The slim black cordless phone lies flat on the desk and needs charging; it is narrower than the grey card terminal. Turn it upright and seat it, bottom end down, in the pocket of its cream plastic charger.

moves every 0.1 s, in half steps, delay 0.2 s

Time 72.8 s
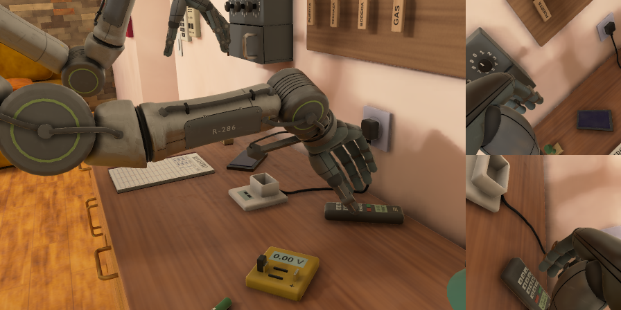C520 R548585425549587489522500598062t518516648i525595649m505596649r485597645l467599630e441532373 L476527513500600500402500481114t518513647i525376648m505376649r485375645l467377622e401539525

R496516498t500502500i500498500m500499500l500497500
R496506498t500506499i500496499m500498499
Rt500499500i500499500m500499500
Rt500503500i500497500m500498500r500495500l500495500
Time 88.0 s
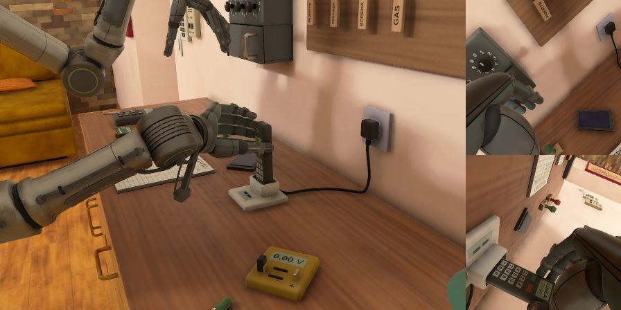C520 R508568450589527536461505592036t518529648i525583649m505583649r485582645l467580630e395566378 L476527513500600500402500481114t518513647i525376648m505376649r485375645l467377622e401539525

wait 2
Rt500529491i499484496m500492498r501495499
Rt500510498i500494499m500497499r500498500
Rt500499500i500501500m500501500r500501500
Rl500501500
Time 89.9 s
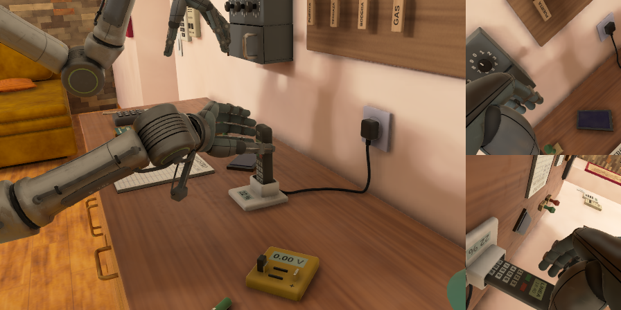C520 R507567450589527536461505592065t518515648i525597649m504597649r485598645l467601630e394567379 L476527513500600500402500481114t518513647i525376648m505376649r485375645l467377622e401539525

R474402489
R479400489
R481406490
R484414492
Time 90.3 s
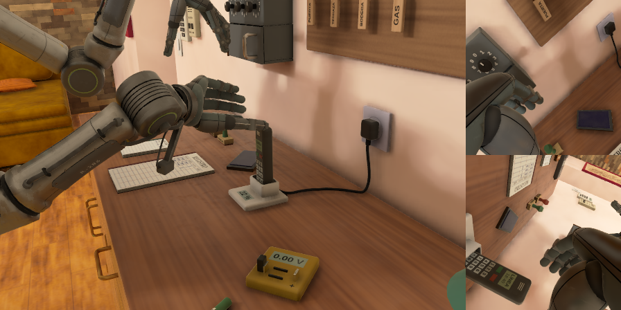C520 R502552448589527536461505592083t517505648i526606649m504605649r485607645l467609629e394567380 L476527513500600500402500481114t518513647i525376648m505376649r485375645l467377622e401539525

R488434493
R493452496
R496472495
hold
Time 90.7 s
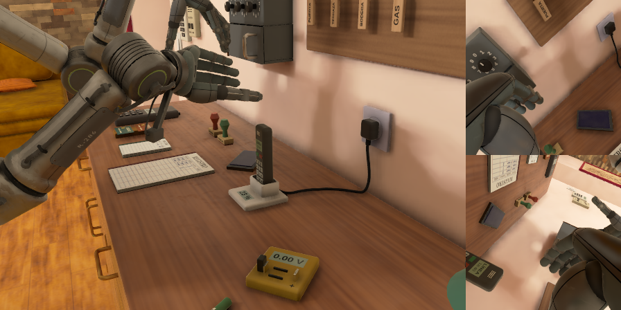C520 R500540447589527536461505592083t517505648i525606649m504606649r485607645l467609629e397565381 L476527513500600500402500481114t518513647i525376648m505376649r485375645l467377622e401539525

hold
hold
hold
hold
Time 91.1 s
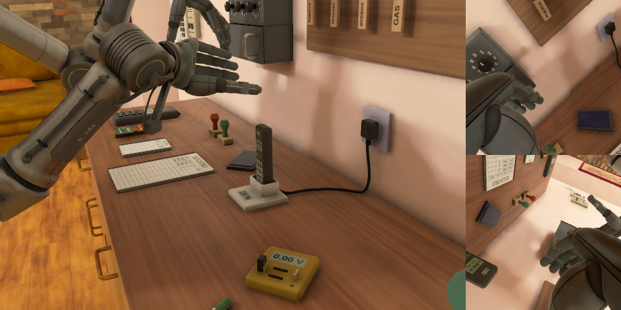C520 R500538447589527536461505592083t517505648i525606649m504606649r485607645l467609629e399564381 L476527513500600500402500481114t518513647i525376648m505376649r485375645l467377622e401539525

hold
hold
hold
hold
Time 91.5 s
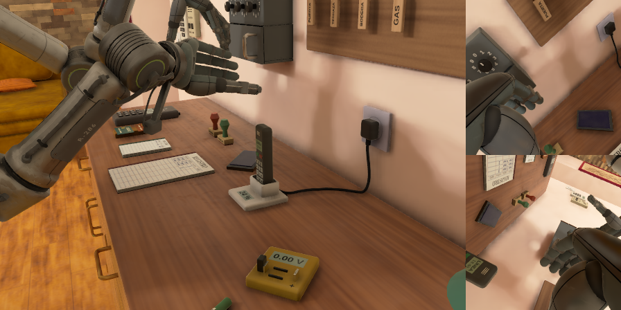C520 R500538447589527536461505592083t517505648i525606649m504606649r485607645l467609629e399564381 L476527513500600500402500481114t518513647i525376648m505376649r485375645l467377622e401539525

hold
hold
hold
hold
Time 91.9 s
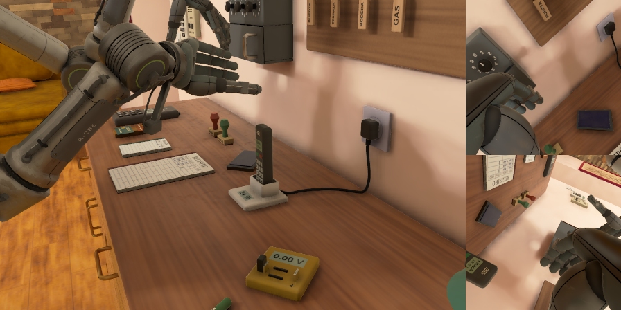C520 R500538447589527536461505592083t517505648i525606649m504606649r485607645l467609629e399564381 L476527513500600500402500481114t518513647i525376648m505376649r485375645l467377622e401539525

done
